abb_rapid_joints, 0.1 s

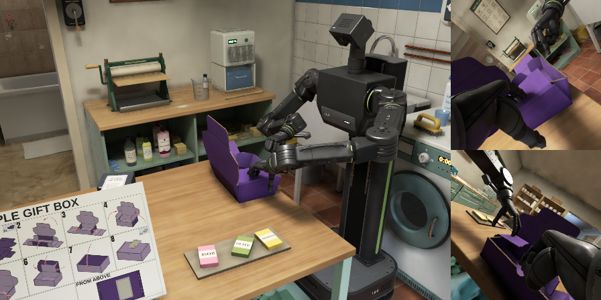R joints 32 30 -63 137 -14 -78 62, 445 -8 96, 52 22 -83, 81 18 56, 0, tips 18 37 67, 15 40 105, 5 37 63, -8 34 56, -18 32 51. L joints 82 40 -90 74 133 -57 -74, 576 113 85, 6 -24 -97, -1 97 -24, 75, tips 13 4 104, 18 -83 105, 3 -84 105, -10 -83 102, -23 -84 88. Torso joints 665. Base. Camera 1286 1137 765, -44 -80 -41, -87 49 -3
T_ROB_R: MoveAbsJ [31.8,30.4,-62.6,136.8,-14.1,-78.2,62.1], vmax, fine, tool0;
T_ROB_R: g_MoveTo 0.0;
T_ROB_R: Set_thumb [17.7,37.5,67.4];
T_ROB_R: Set_index [14.5,40.0,104.6];
T_ROB_R: Set_middle [4.8,36.6,62.7];
T_ROB_R: Set_ring [-8.3,33.7,55.9];
T_ROB_R: Set_little [-18.4,32.4,50.6];
T_ROB_L: MoveAbsJ [82.0,40.2,-90.1,73.6,132.7,-57.1,-73.6], vmax, fine, tool0;
T_ROB_L: g_MoveTo 75.2;
T_ROB_L: Set_thumb [12.9,4.4,104.4];
T_ROB_L: Set_index [17.8,-83.1,104.7];
T_ROB_L: Set_middle [3.4,-83.7,104.9];
T_ROB_L: Set_ring [-10.4,-83.5,101.9];
T_ROB_L: Set_little [-23.2,-84.0,87.9];
Set_torso [665.3];
Set_base [0.0,0.0,0.0];

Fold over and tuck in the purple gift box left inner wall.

T_ROB_R: MoveAbsJ [29.1,28.8,-64.7,130.5,-19.1,-72.7,64.5], vmax, fine, tool0;
T_ROB_R: Set_thumb [17.4,37.4,67.1];
T_ROB_R: Set_index [14.4,40.2,105.5];
T_ROB_R: Set_middle [4.8,36.6,62.6];
T_ROB_R: Set_ring [-8.4,33.7,56.0];
T_ROB_R: Set_little [-18.6,32.6,50.7];
T_ROB_L: MoveAbsJ [82.2,39.4,-91.5,73.0,131.1,-57.3,-72.7], vmax, fine, tool0;
T_ROB_L: g_MoveTo 60.3;
T_ROB_L: Set_thumb [12.8,4.8,104.5];
T_ROB_L: Set_index [17.8,-83.4,104.8];
T_ROB_L: Set_middle [4.4,-65.7,105.9];
T_ROB_L: Set_ring [-10.4,-83.9,101.9];
T_ROB_L: Set_little [-23.0,-84.0,88.3];
Set_base [-0.1,0.0,0.0];
